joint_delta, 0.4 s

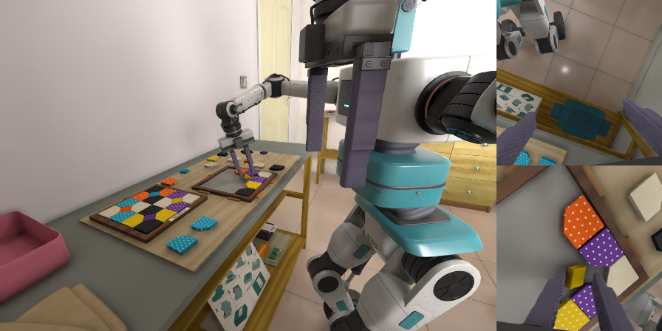R joints 100 41 -111 94 -75 88 123, 434 -239 845, -24 -7 -97, -93 -26 25, 39. L joints 122 67 -84 118 120 -115 58, 322 300 1081, 0 0 -100, 0 100 0, 128. Torso joints 307. Base. Camera 440 590 1180, -2 -94 -34, -100 3 -4

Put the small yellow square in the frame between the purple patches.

R528599505658394401575500 L500500500500499500500500
